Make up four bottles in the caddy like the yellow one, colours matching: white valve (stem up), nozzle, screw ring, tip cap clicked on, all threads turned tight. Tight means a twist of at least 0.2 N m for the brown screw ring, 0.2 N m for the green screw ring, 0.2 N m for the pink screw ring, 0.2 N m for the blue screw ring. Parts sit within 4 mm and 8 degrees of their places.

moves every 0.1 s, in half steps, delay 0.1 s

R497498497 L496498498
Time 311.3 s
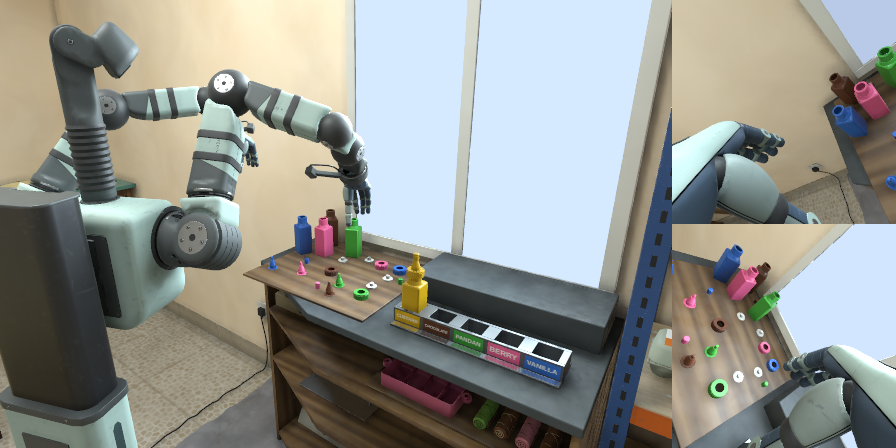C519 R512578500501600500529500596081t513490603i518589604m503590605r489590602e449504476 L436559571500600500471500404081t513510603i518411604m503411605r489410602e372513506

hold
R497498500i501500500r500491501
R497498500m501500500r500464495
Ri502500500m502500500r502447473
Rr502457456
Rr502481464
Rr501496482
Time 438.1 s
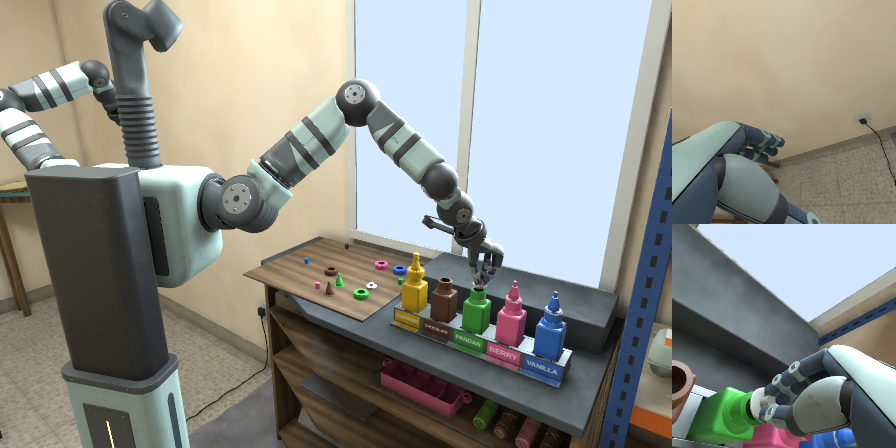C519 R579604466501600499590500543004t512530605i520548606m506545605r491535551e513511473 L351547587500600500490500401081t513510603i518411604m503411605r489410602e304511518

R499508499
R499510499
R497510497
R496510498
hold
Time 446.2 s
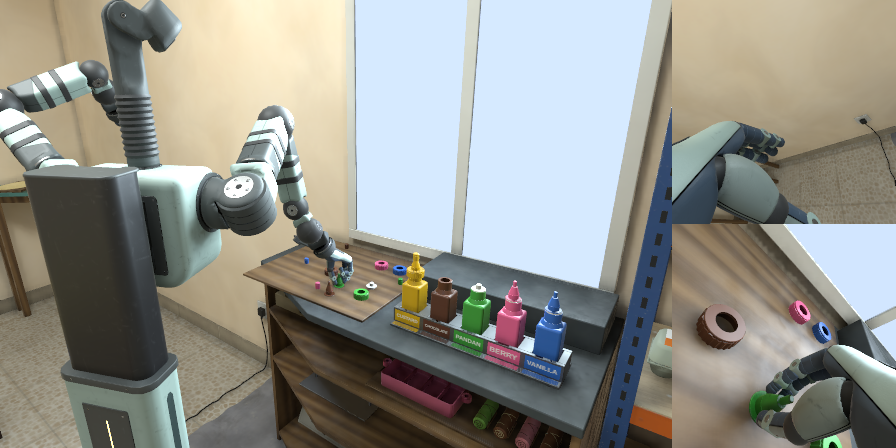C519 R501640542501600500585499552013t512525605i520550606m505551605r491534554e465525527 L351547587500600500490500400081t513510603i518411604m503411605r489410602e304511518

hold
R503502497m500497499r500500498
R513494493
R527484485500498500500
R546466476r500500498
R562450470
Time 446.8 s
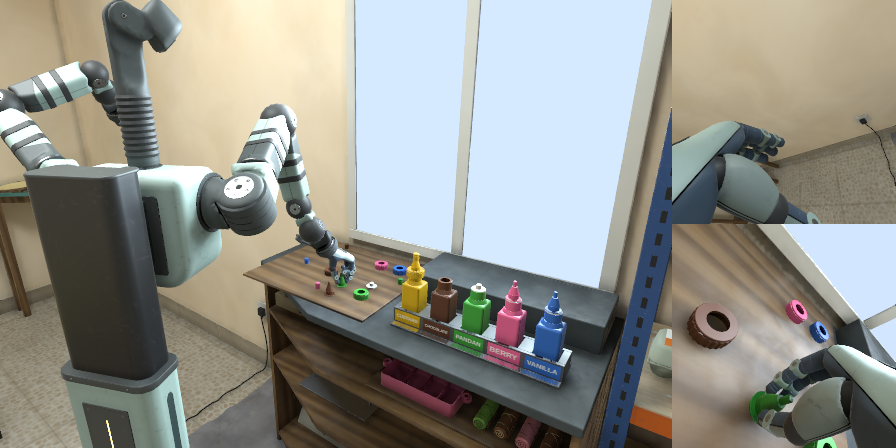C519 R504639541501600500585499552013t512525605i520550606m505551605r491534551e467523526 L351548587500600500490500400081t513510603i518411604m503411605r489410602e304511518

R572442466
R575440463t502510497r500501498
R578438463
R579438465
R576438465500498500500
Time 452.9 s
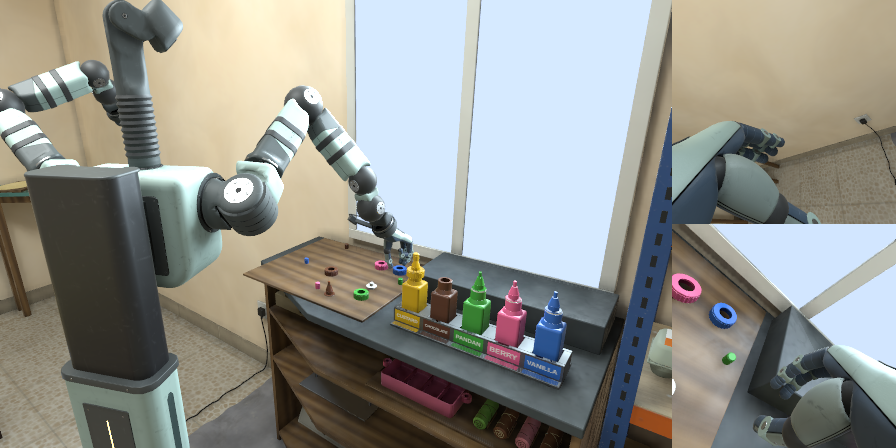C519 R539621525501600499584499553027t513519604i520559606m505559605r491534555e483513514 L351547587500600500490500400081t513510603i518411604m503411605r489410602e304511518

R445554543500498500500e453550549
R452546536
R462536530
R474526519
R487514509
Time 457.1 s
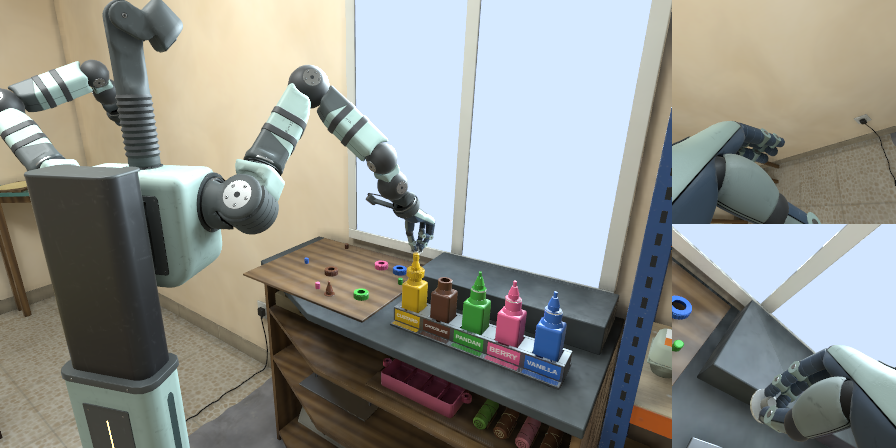C519 R555600506501600499584499554005t512528605i520547606m505544605r491535551e489502497 L351547587500600500490500401081t513510603i518411604m503411605r489410602e304511518

R538486405e545494439
R533498404e548500440
R527508412e546508444
R520516427e541514453
R513522452e534516469
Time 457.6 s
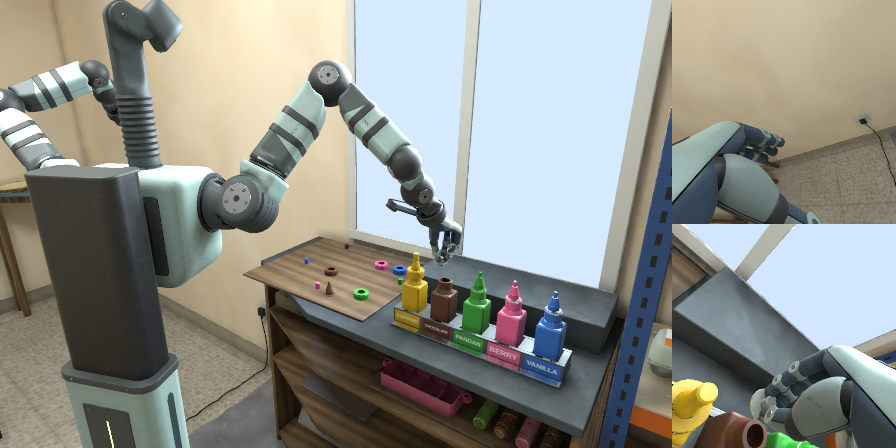C519 R563600482501600499584500554005t512528605i520547606m505544605r491535551e501502482 L351547587500600500490500400081t513510603i518411604m503411605r489410602e304511518

R507526475e527518485
R502520490e517514495
R499508499e507506499
Re501502501
hold
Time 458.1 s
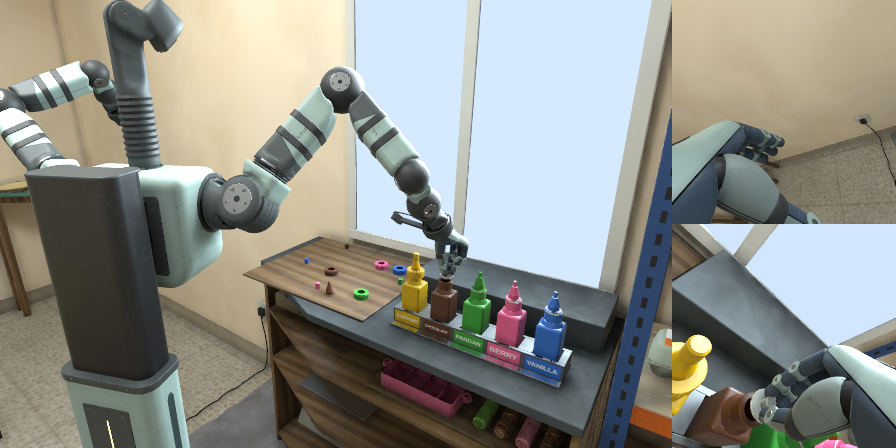C519 R564604479501600499584500554005t512528605i520547606m505544605r491535551e505504479 L351547587499600500490500401081t513510603i518411604m503411605r489410602e304511518

hold
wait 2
R496500498
hold
hold
R499498499
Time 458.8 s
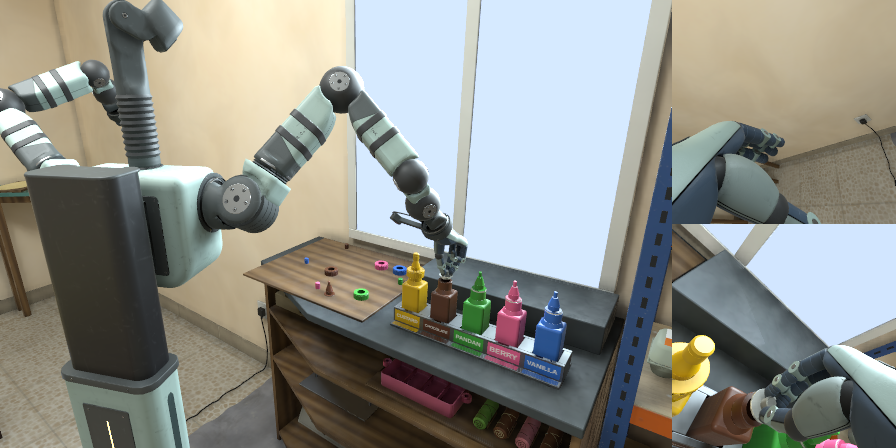C519 R564604479501600498584500554005t512528605i520547606m505544605r491535551e505504479 L351547587500600500490500400081t513510603i518411604m503411605r489410602e304511518

hold
R499498499503500500500
R499502499
R500506497
R500508497
R499510499
R499510499
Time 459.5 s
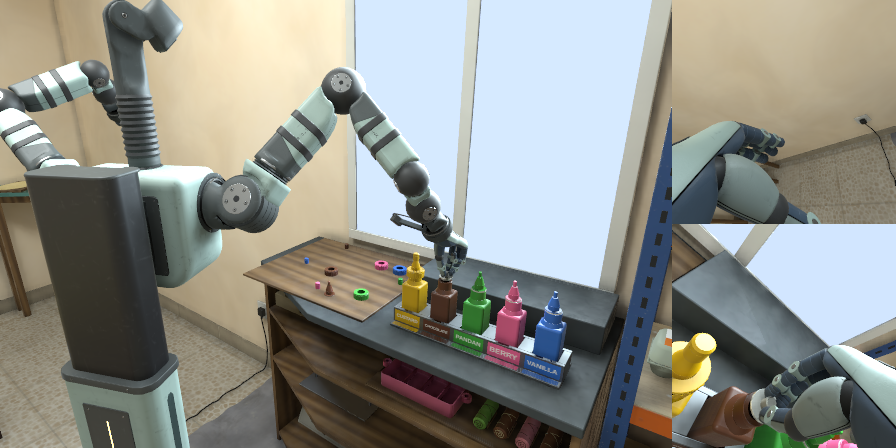C519 R564606479501600500584499554005t512528605i520547606m505544605r491535551e506505479 L351547587500600500490500401081t513510603i518411604m503411605r489410602e304511518

R499508499
R499504499
hold
Rm500499500
hold
Rt501504499i500497499
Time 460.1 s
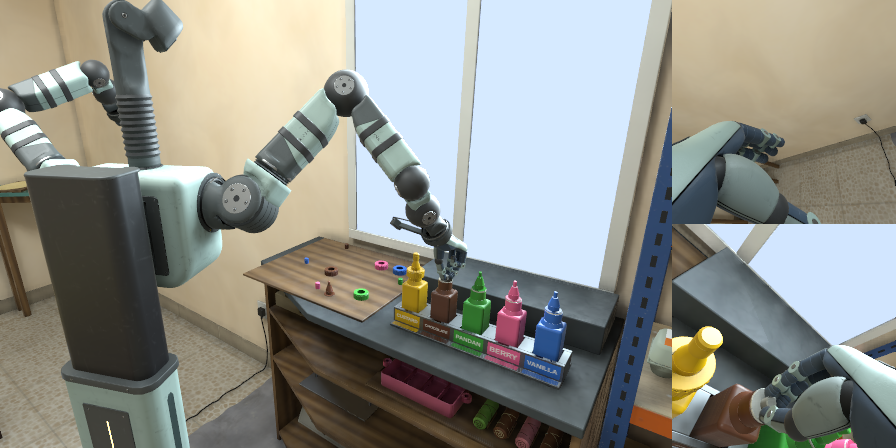C519 R564607479501600500584499554005t512528605i520547606m505544605r491535551e507506479 L351547587500600500490500401081t513510603i518411604m503411605r489410602e304511518

R499498499500502500500t500501500i500499500m500500499
Rt500499500i500501500
R499498499500502500500m500501500
R499498499500504500500t500499500i500501500m500501500
R499498499500504500500t500499500i500501500m500502500
R497496497500500500500t500497500i499503500m500504500
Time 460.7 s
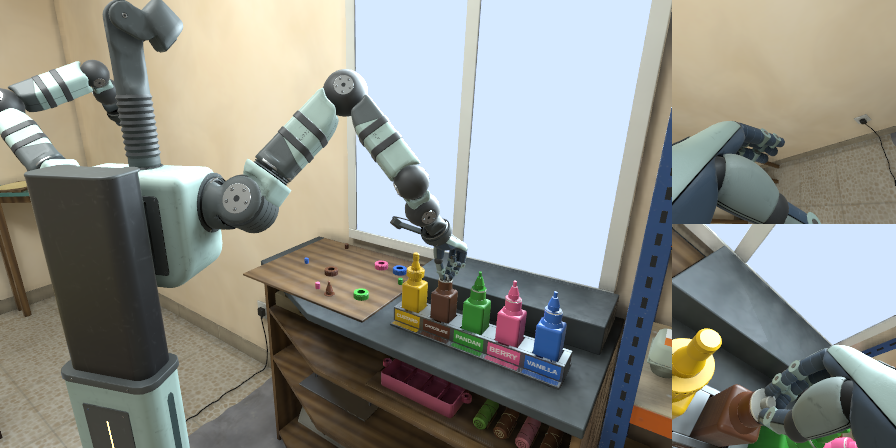C519 R564607479501600499586499551008t512527605i520549606m505545605r491535551e506506479 L351547587500600500490500400081t513510603i518411604m503411605r489410602e304511518

R497486497500484500500t500494500i499508500m500509501r500500501
R499474499500468500500t501492500i500510500m500511501r500499503
R488452505500458500500t501490499i500511499m500512500r500499504e493494498
R474436516500456500500i500508500m500510500e478486515
R449442536500458500500t500496500i500505500
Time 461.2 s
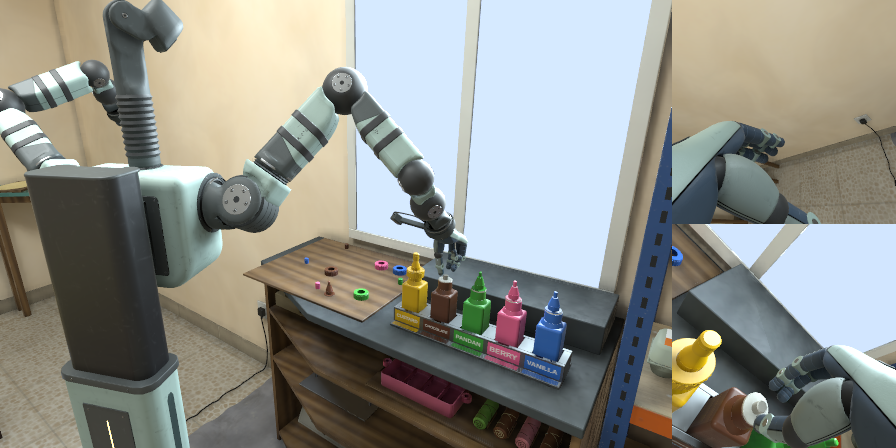C519 R563600480501600499571500570030t513517604i520560605m505559605r492534554e504504478 L351547587499600500490500400081t513510603i518411604m503411605r489410602e304511518

R426458552501458499500i500502500r500500501
R413478559501458499500
R411494560500458500500
R413508562499458501500
R416518562501456501500
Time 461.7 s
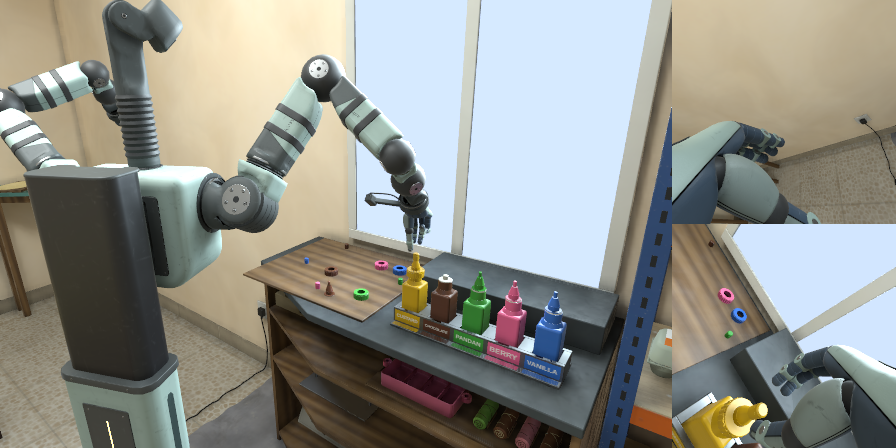C519 R542593495502600499539500592036t513514605i520563606m505563605r491534555e493498485 L351547587500600500490500400081t513510603i518411604m503411605r489410602e304511518

R416528559501456501500
R420538555500458500500
R423550552500466500500e498524548
R427558551501474501500e504528543
R430566548501484501500e507530540
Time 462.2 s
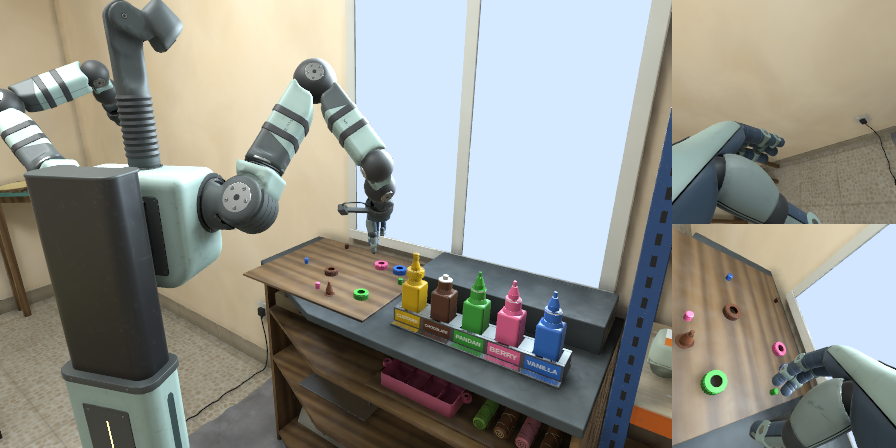C519 R520604511501600499503501600036t513515605i520563606m505563605r491534555e491502496 L351547587500600500490500400081t513510603i518411604m503411605r489410602e304511518

R433570546e507536548
R435570544500500500500
R437568544
R442562540
R449554533
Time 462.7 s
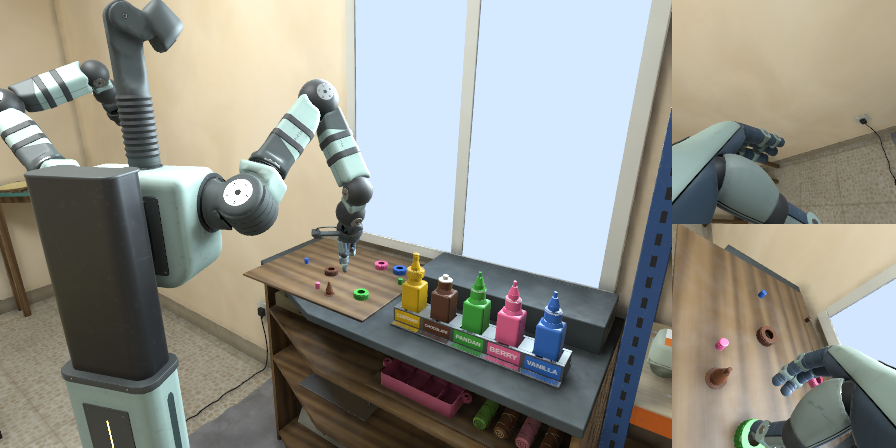C519 R503622524501600499499501600036t513515605i520563605m505563605r491534555e491514510 L351547587500600500490500400081t513510603i518411604m503411605r489410602e304511518

R461540525
R472528517
R486514508
hold
hold
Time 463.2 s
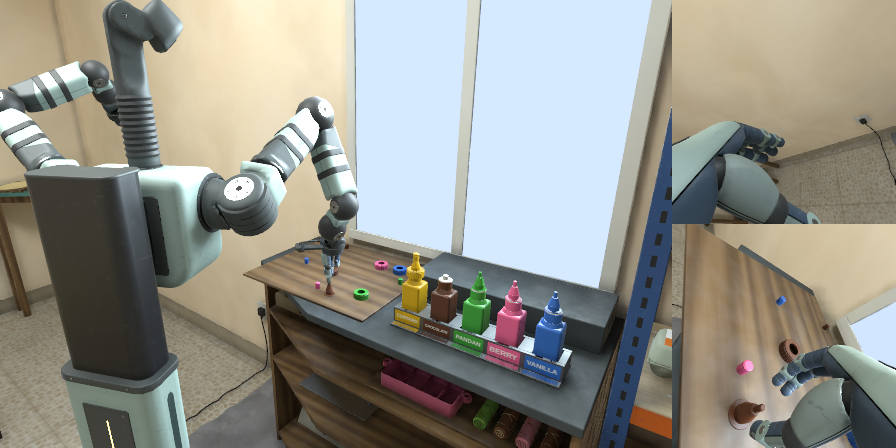C519 R495631529501600500499500600036t513515605i520563605m505563605r491534555e489520516 L351547587500600500490500401081t513510603i518411604m503411605r489410602e304511518

hold
hold
hold
R503500497
hold
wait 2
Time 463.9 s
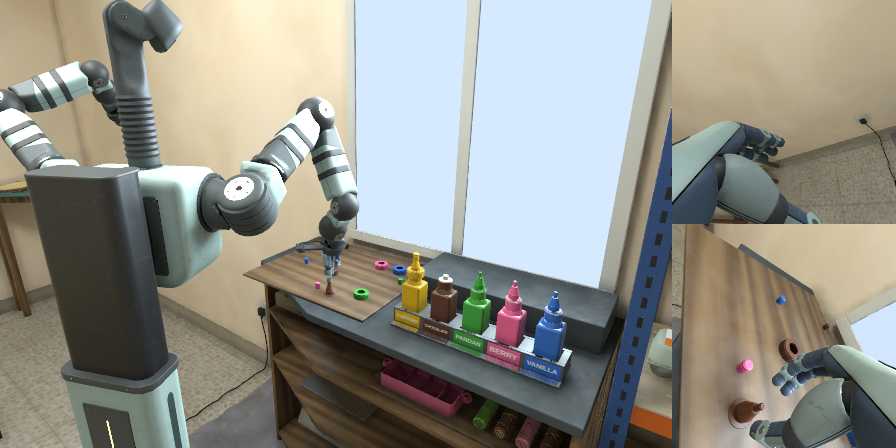C519 R495631529501600500499500600036t513515605i520563605m505563605r491534555e490520516 L351547587500600500490500400081t513510603i518411604m503411605r489410602e304511518

R500516497t500505500i500496500m500496500
R500534497t500506500i500494500m500495500
R501540499t500506500m500495500
R501536499t500505500i500494500m500495500
R500528497t500505500i500494500m500495500
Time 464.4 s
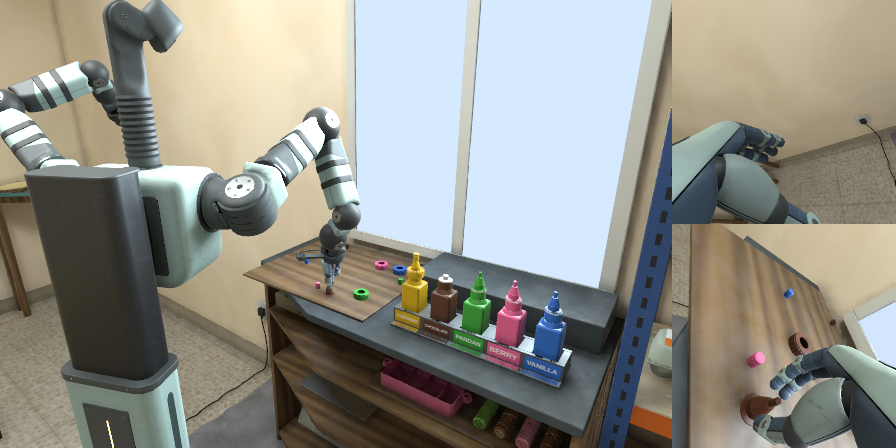C519 R495638529501600500499500600025t513520605i520558606m505558605r491534555e493526517 L351547587500600500490500401081t513510603i518411604m503411605r489410602e304511518

R497518497t500505500i500494500m500494500
R499508499t500505500i500494500m500494500
Rt500500499i500499500m500494500
Rt500503499i500498499m500499499
Rt501508498i499496499m500498499r500500499
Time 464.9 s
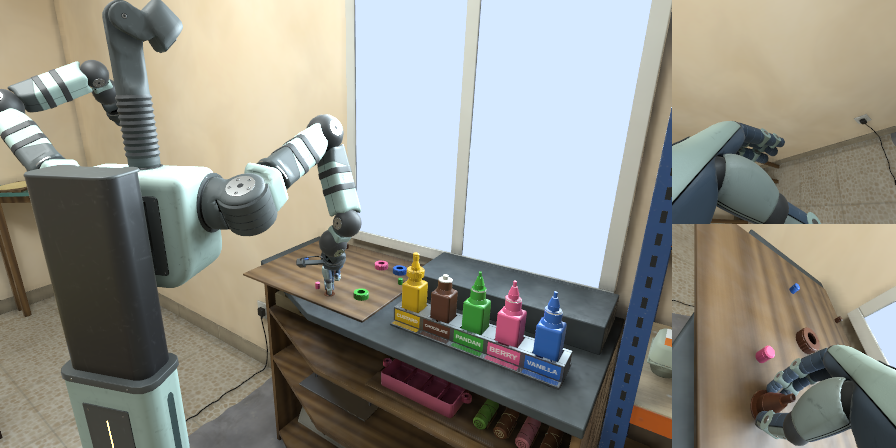C519 R495641529501600500499500600016t513523605i520552606m505551606r491534555e495530518 L351547587500600500490500401081t513510603i518411604m503411605r489410602e304511518

Rt501511497i499495498m500498498r500500497
R500500497t500508498i499496499
hold
Rr500500498
R504492496500502500500i499495499r500500498
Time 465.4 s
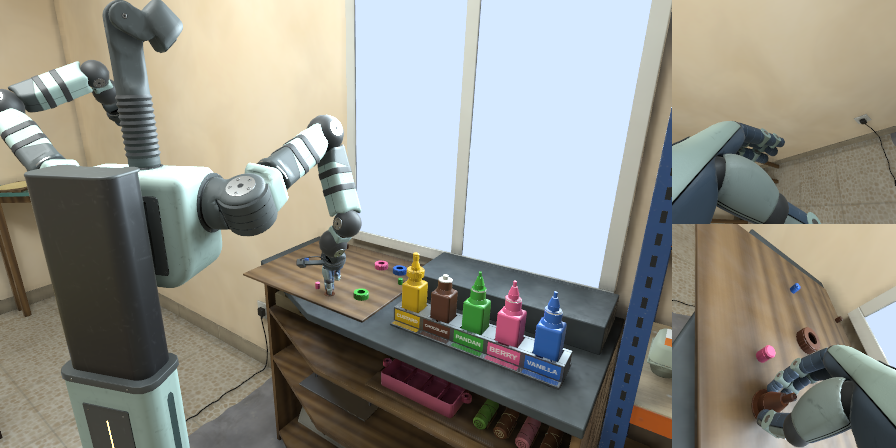C519 R495641529501600500499500600015t512525604i520552606m505552605r492534552e495531518 L351547587500600500490500400081t513510603i518411604m503411605r489410602e304511518

R513480493500508500500r500500498
R530466488500512500500t501508498r500501498e495470488
R555454479500512500500e502462476
R573448473500512500500r500501498
R585446471500512500500m500496499
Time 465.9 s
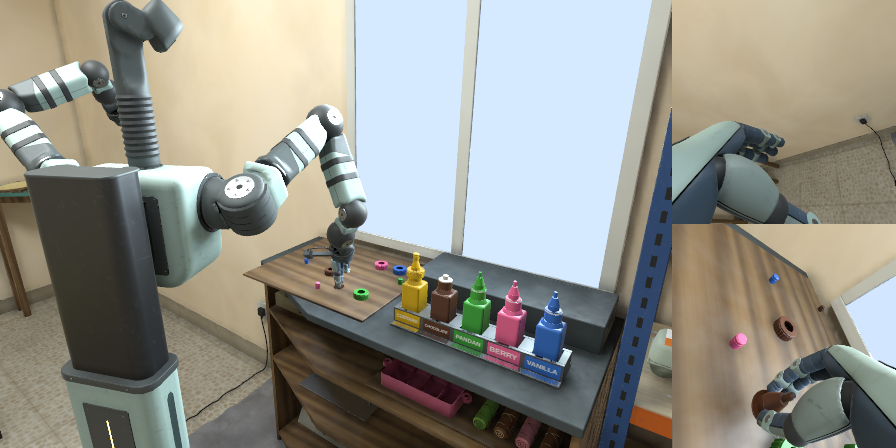C519 R504633526501600499507501600015t512525604i520552606m505552605r491535549e495524515 L351548587500600500490500401081t513510603i518411604m503411605r489410602e304511518

R587446471500512500500r500501499
R589448469500512500500t501509498i499494498
R588448468500512500500
R586446469500512500500r500500499
R587446471501512499500
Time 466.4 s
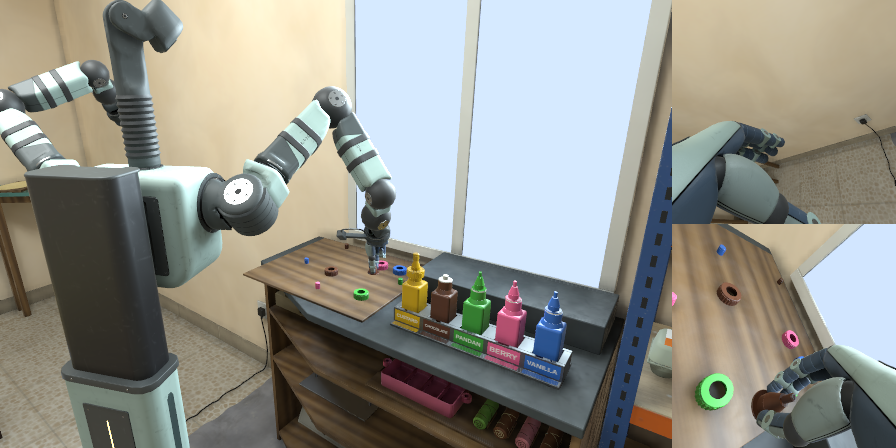C519 R530618518500600499519501598014t512525605i520552606m505552605r491536548e500513501 L351547587500600500490500400081t513510603i518411604m503411605r489410602e304511518

R588446468501512499500
R586448464500512500500
R584450458500512500500e518494467
R577456448499512499500
R569462433499512499500
